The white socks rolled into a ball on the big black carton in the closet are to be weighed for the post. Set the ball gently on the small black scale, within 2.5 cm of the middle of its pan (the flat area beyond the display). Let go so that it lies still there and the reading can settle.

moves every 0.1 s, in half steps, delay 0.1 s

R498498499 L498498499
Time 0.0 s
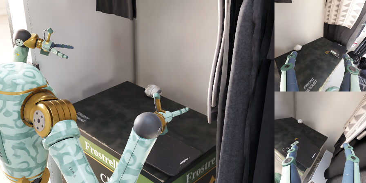C527 R518635480537530588590466473083t500451596i500549597e470673425 L432626577595531496496499400083t500550596i500451597e370672583

R496498498 L510504507499496502500
R493498495 L529512519499488502500
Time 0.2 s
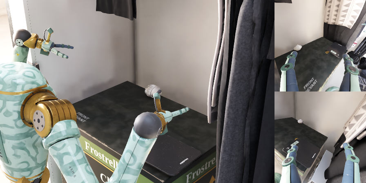C527 R518635480537530588590466473083t500451596i500549597e470673425 L432626577595531496497499400083t500550596i500451597e370672583

R491500492 L550522530498480504500
R490500489 L566528539498474506500
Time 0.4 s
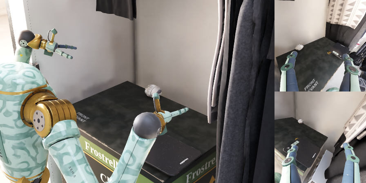C527 R517635480537530588590466473083t500450596i500549597e470673425 L436628580595532501502498400083t500550596i500451597e371672583

R488498488 L574532545497472507500e541500505
R488498488 L578534547497470507500e553502503
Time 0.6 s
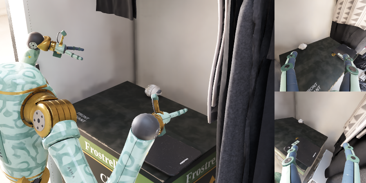C527 R516635479537530588590466473083t500450596i500549597e469674425 L444631584593534510512497401083t500550596i500451597e373672584

R488498488 L578534547499470508500e558502501
R486498487 L576532546499470508500
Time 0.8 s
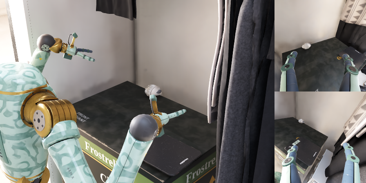C527 R515635477537530588590466473083t500450596i500549597e468675425 L453635589591537520523496403083t500550596i500451597e379672584

R486498487 L576532546497470507500
R487500490 L576534546497470507500
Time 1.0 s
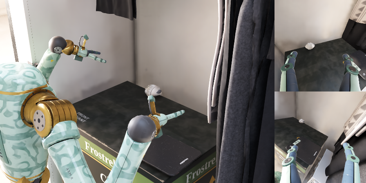C527 R514635476537530588590466473083t500450596i500549597e468675425 L462639595587540529533497406083t500550596i500451597e385672584

R487498490 L578534547497470507500
R488498488 L578532547499470508500e572492485
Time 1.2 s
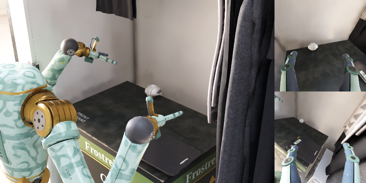C527 R513635475537530588590466473083t500450596i500549597e467676425 L470643600582543538544496410083t500550596i500451597e391672583

R488498488 L578532547499470508500e564480493
R485498489 L576532546497472507500e554460506
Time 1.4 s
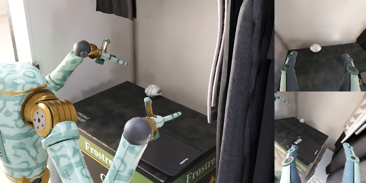C527 R512635474537530588590466473083t500450596i500549597e466676425 L479647605576546546553498415083t500550596i500451597e399671582

R484498491 L572530546497472507500e548450510
R487498490 L565528541498474506500e548442510
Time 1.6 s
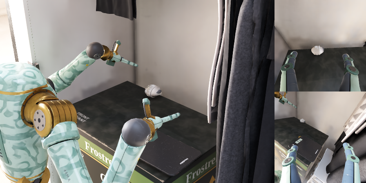C527 R511635473537530588590466473083t500450596i500549597e465676425 L487650610569549553562498422083t500550596i500451597e405667582

R491498492 L555524535498478504500e543444507
R492498494 L540518528498484504500e537454501
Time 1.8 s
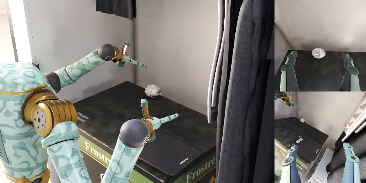C527 R510635472537530588590466473083t500450596i500549597e465677425 L495653614563551559569499428083t500550596i500451597e410661583

R493498497 L523510517499490502500e527470498
L508502506
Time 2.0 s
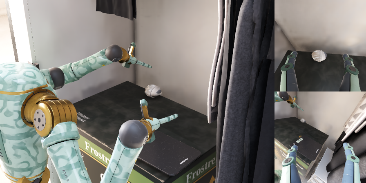C527 R509635471537530588590466473083t500450596i500549597e464677425 L499655616559552562573500431083t500550596i500451597e414656583

L499498502500498500500
hold
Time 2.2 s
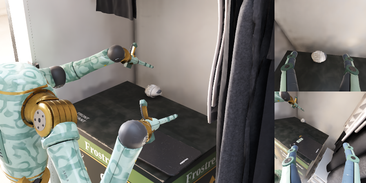C527 R509635471537530588590466473083t500450596i500549597e464677425 L500655617558552563574500432083t500550596i500451597e415654583

hold
hold
L494498498
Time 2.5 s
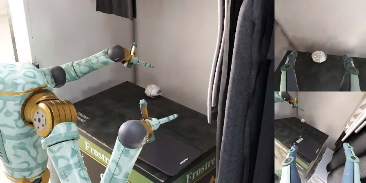C527 R509635471537530588590466473083t500450596i500549597e464677425 L500655617558552563574500433083t500550596i500451597e415654583

R494496499 L492498499
L494498499
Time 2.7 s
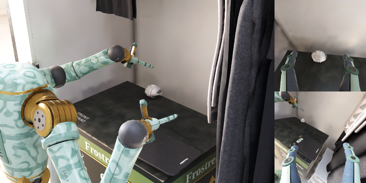C527 R509635471537530588590466473083t500450596i500549597e464677425 L499655617558552563574500433083t500550596i500451597e415654583

hold
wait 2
R496504500 L496504500
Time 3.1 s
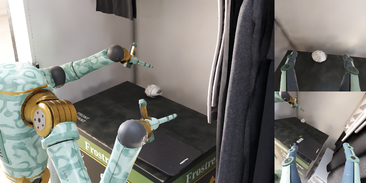C527 R509635471537530588590466473083t500450596i500549597e464677425 L499655617558552563574500433083t500550596i500451597e415654583

R496516500e500516500 L496516500e497506507
R497530501e503532499 L497532501e496516514
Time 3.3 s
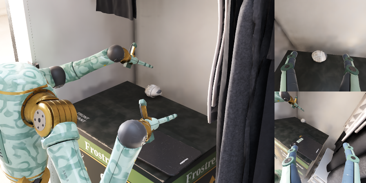C527 R509635471537530588590466473083t500450596i500549597e464677425 L499656617558552563574500433083t500550596i500451597e415654583

R498544499e502544501 L497544501e496528514
R498552499e496550505 L498554499e495534511
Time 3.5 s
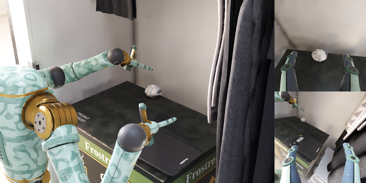C527 R509639471537530588590466473083t500450596i500549597e464681425 L499660617558552563574500433083t500550596i500451597e414656585

R496550500e496548505 L496550498e496536509
R496542500e501542503 L496542498e499536508
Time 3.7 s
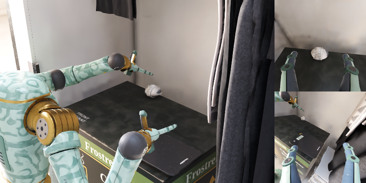C527 R509644471537530588590466473083t500450596i500549597e463686426 L499665617557552563574500433083t500550596i500451597e413660586

R498540499e504540502 L496540500e501536509
R498540499e504540502 L497540501e501536509
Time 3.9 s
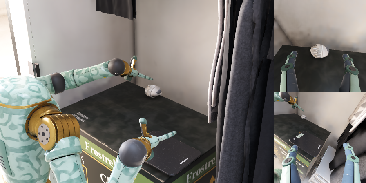C527 R509649471537530588590466473083t500450596i500549597e463691426 L499670617558552563574500433083t500550596i500451597e413664587

R496542500e501542503 L497542501e501536507
R496538500e502540501 L496538498e501534509
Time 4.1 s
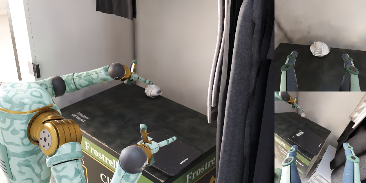C527 R509654471537530588590466473083t500450596i500549597e463696426 L499675617558552563574500433083t500550596i500451597e413668588

R496530498e507534499 L496528498e501532509
R496518498e511524496 L496516498e503522508
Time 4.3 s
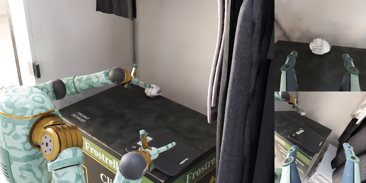C527 R509658471537530588590466473083t500450596i500549597e463700426 L499680617558552563574500433083t500550596i500451597e413671589

Le502506505
L496498498
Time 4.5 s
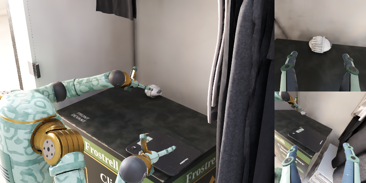C527 R509661471537530588590466473083t500450596i500549597e464703426 L499682617558552563574500433083t500550596i500451597e413674590

hold
hold
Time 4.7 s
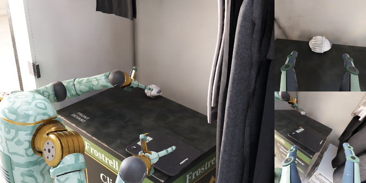C527 R509661471537530588590466473083t500450596i500549597e464703426 L499681617558552563574500433083t500550596i500451597e412674591

L497500501
Lt500501500i500499500
Lt500507497i500493497
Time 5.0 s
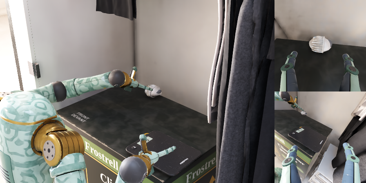C527 R509661471537530588590466473083t500450596i500549597e464703426 L499682617558552563574500433083t500550596i500451597e412674591

Lt500515491i500485491
Lt500519486i500480486
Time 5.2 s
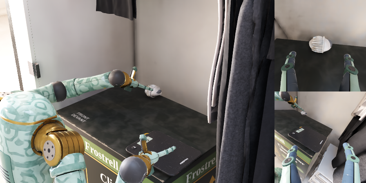C527 R509661471537530588590466473083t500450596i500549597e464703426 L499682617558552563574500433083t500554595i500447595e412674591

Lt500516486i500483486
hold
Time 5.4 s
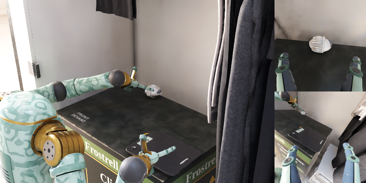C527 R509661471537530588590466473083t500450596i500549597e464703426 L499682617558552563574500433083t500567586i500434587e412674591

hold
hold
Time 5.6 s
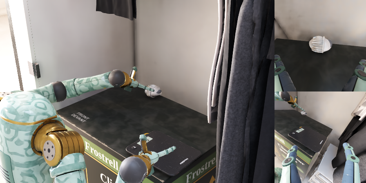C527 R509661471537530588590466473083t500450596i500549597e464703426 L499682617558552563574500433083t500573580i500428581e412674591

hold
L509518524500512500500t500490509i500510508
L522536544498522499500t500488510i500512509
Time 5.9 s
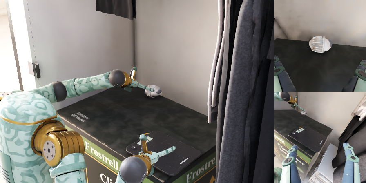C527 R509661471537530588590466473083t500450596i500549597e464703426 L499682617558552563574500433083t500573579i500427580e412674591

L532544551498524499500i500511509
L538544543500522500500t500495504i500510507
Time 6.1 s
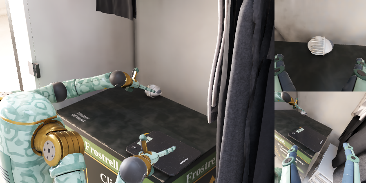C527 R509661471537530588590466473083t500450596i500549597e464703426 L502685621562552558568500427083t500565586i500435587e413674590

L533538534t500497502i500505503
L526528526500504500500t500493504
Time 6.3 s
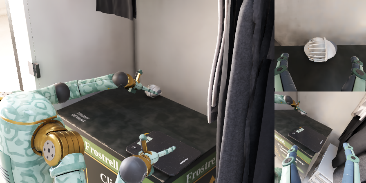C527 R509661471537530588590466473083t500450596i500549597e464703426 L506690626567553553562500422083t500561589i500440590e416674589

L521520518t500495503i500503501
L512514512
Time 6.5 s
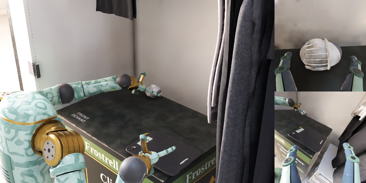C527 R509661471537530588590466473083t500450596i500549597e464703426 L510694629568553551561500420083t500559591i500443592e421674586

L504506506
hold
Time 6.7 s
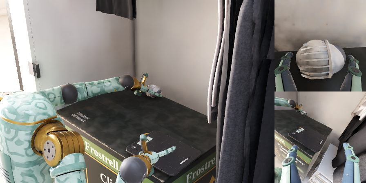C527 R509661471537530588590466473083t500450596i500549597e464703426 L512696630568553551560500420083t500556593i500444593e424673584

Li500500501
hold
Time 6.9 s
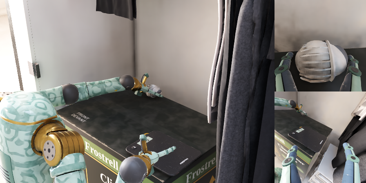C527 R509661471537530588590466473083t500450596i500549597e464703426 L512696631568553551561500420083t500556593i500445593e425673583

L496498498t500495503i500503503
Li500506503
Lt500495503i500508503
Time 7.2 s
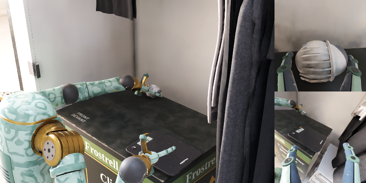C527 R509661471537530588590466473083t500450596i500549597e464703426 L512696631568553551561500420083t500555594i500445594e425673583

Lt500496502i500509502
Lt500496501i500504501
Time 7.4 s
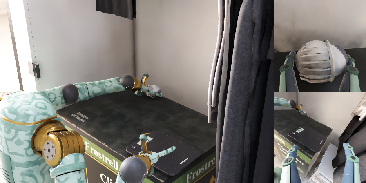C527 R509661471537530588590466473083t500450596i500549597e464703426 L512696631568553551561500420083t500551596i500450596e425673583

Lt500497500i500505500
Lt500497500i500505500
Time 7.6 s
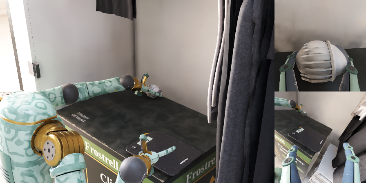C527 R509661471537530588590466473083t500450596i500549597e464703426 L512696631568553551561500420083t500548597i500454597e425673583

Lt500496500i500503500
Lt500497501i500504501
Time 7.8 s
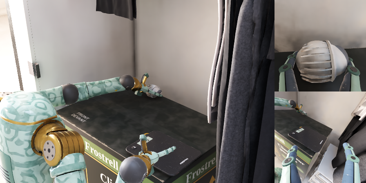C527 R509661471537530588590466473083t500450596i500549597e464703426 L512696631568553551561500420080t500547597i500456597e425673583

Lt500493502i500510502
Lt500494502
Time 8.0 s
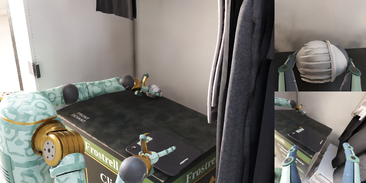C527 R509661471537530588590466473083t500450596i500549597e464703426 L512696631568553551561500420078t500546597i500457597e425673583

Lt500492501i500511501
L496496498t500492501
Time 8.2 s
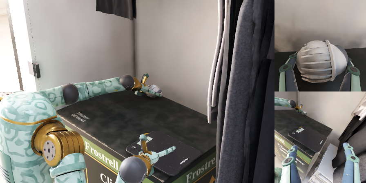C527 R509661471537530588590466473083t500450596i500549597e464703426 L512696631568553551561500420075t500545597i500459597e425673583

L497486492
L498474484
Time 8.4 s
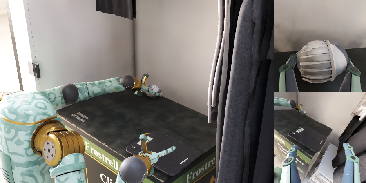C527 R509661471537530588590466473083t500450596i500549597e464703426 L512696631568553551561500420072t500544597i500461597e425673583

L497464466500506500500
L500458444500514500500
